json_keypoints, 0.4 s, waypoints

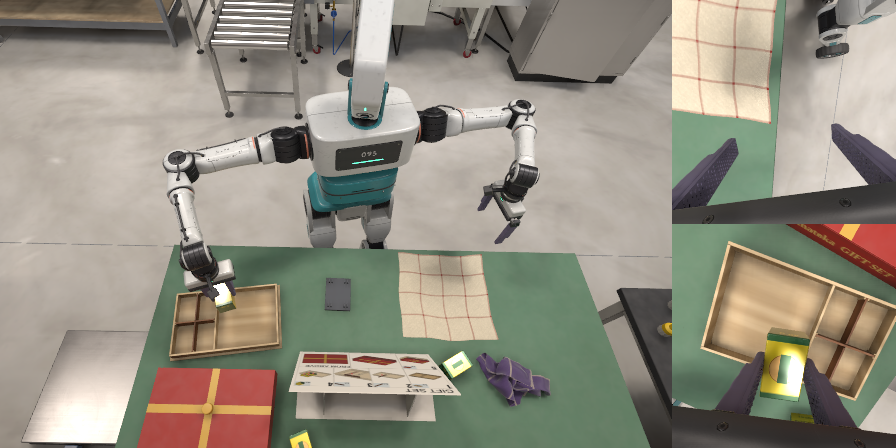R 387 -509 946, 0 1 -100, 11 -99 -1, 51. L 320 420 973, 0 0 -100, -100 0 0, 128. Base. Camera 860 -267 2017, -52 13 -84, 21 98 2
{"right": {"points": [386.6, -509.6, 1066.5, 382.8, -473.6, 946.7, 390.7, -544.3, 946.3]}, "left": {"points": [319.9, 419.6, 1092.8, 246.5, 419.4, 972.4, 394.5, 420.0, 973.1]}, "base": [0.0, 0.0, 0.000]}

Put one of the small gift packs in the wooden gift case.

{"right": {"points": [367.2, -585.3, 1042.2, 369.7, -553.6, 922.2, 364.3, -617.3, 922.3]}, "left": {"points": [320.0, 419.6, 1092.7, 246.5, 419.5, 972.4, 394.5, 420.0, 973.0]}}
